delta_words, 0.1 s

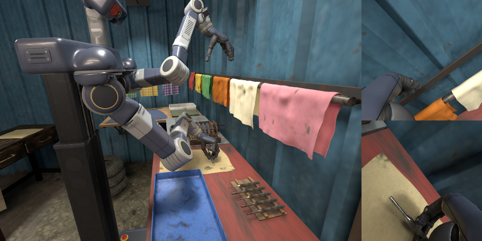R 135 449 805, 9 95 -29, 99 -7 9, 2, tips 15 38 123, 24 54 125, 6 57 124, -10 43 56, -22 41 51. L 183 -33 856, 0 100 0, -99 0 -11, 96, tips 15 12 123, 21 -106 124, 4 -106 125, -13 -107 122, -28 -104 102. Base. Camera 1290, -1 29 96, 100 5 0

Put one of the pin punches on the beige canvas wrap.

R down 2 tipnear 4 close 2t500517493i499493497m500490495r500500500l500500500 L right 0 tipaway 0 B500500500
